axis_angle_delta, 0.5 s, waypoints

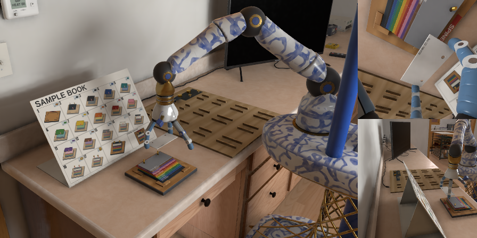R 433 407 847, 0 0 -100, 100 1 0, 142, tips 0 -112 126, 61 31 149, -62 31 149. Base. Camera -313 1235 1492, 57 -69 -45, -77 -64 1

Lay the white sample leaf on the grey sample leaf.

position: -2.6 6.6 -1.4; rotation: 0.92 -0.33 0.23 0.3; gripper: 13.5; thumb: 0.0 0.0 0.0; index: -1.8 -0.2 0.2; middle: 1.6 -0.3 0.2
base: 0.0 0.0 0.0
